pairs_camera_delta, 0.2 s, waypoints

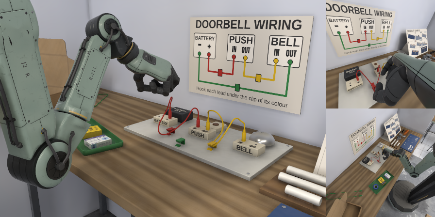R -18 -51 903, 3 68 73, 100 1 -5, 15, tips 22 32 128, 23 80 130, 8 52 89, -14 48 80. Camera 377, 0 -96 -29

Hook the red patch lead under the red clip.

position x=-1 y=+6 z=+3 rotation rx=+0.4 ry=+1.4 rz=+0.2 grip=+1 thumb thumb_x=+0 thumb_y=-1 thumb_z=+1 index index_x=+0 index_y=+0 index_z=+0 middle middle_x=+0 middle_y=+0 middle_z=+1 ring ring_x=+0 ring_y=+0 ring_z=+0
